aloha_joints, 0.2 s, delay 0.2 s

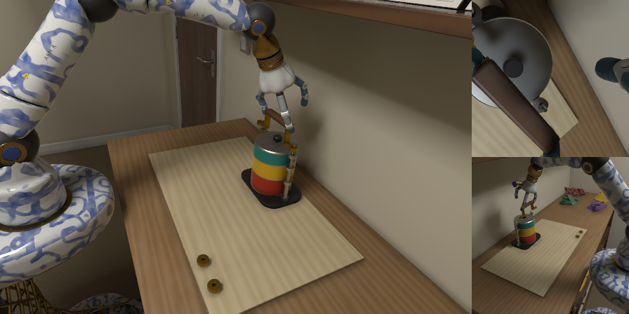R joints -18 35 -42 75 36 53 32, 693 -70 280, 46 -1 -89, 43 -87 23, 110, tips 0 -71 146, 45 26 148, -57 35 147. Torso joints 580. Base. Camera 242 -639 589, 39 74 -54, 90 -44 5
[-0.315, 0.617, -0.727, 1.312, 0.625, 0.924, 0.561, 0.77, 0.000, -0.071, 0.146, 0.045, 0.026, 0.148, -0.057, 0.035, 0.147, 0.580, 0.000, 0.000, 0.000]

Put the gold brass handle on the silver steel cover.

[-0.320, 0.682, -0.714, 1.220, 0.632, 0.936, 0.619, 0.69, 0.001, -0.063, 0.148, 0.045, 0.026, 0.147, -0.049, 0.025, 0.148, 0.580, 0.000, 0.000, 0.000]
